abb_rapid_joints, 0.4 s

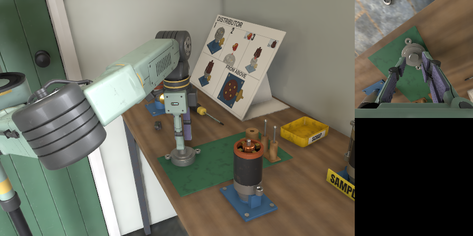R joints 68 108 -79 121 -69 90 -100, 619 -24 70, 0 0 -100, 42 91 0, 36. Torso joints 589. Base. Camera 457 -702 497, 20 86 -47, 96 -27 -9
MoveAbsJ [67.6,108.3,-79.2,121.2,-68.7,89.7,-99.7], vmax, fine, tool0;
g_MoveTo 36.1;
Set_torso [588.7];
Set_base [0.0,0.0,0.0];

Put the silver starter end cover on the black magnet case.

MoveAbsJ [67.5,107.2,-81.0,122.1,-70.6,88.4,-99.3], vmax, fine, tool0;
